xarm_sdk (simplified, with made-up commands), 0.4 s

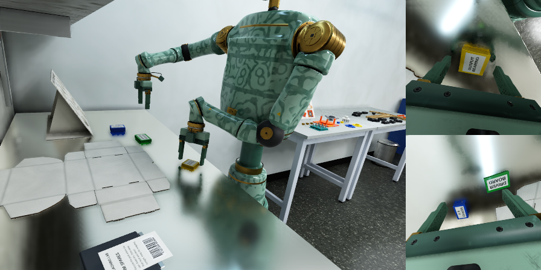R 365 -438 1070, 0 1 -100, 0 100 1, 110. L 291 -28 938, 11 9 -99, -57 82 1, 86. Base. Camera 721 748 1353, -49 -81 -33, -87 49 10
right.set_servo_cartesian([365.5, -437.7, 1070.3, 179.6, 0.1, -180.0])
right.set_gripper_position(850)
left.set_servo_cartesian([290.7, -27.7, 937.6, 179.2, 8.2, -145.4])
left.set_gripper_position(665)
base.move(0.0, 0.0, 0.0)

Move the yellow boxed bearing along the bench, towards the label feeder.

right.set_servo_cartesian([365.5, -437.8, 1070.2, 179.6, 0.1, -180.0])
left.set_servo_cartesian([291.7, -27.2, 926.2, 179.5, 8.3, -145.6])
left.set_gripper_position(371)
base.move(0.2, -0.2, 0.0)
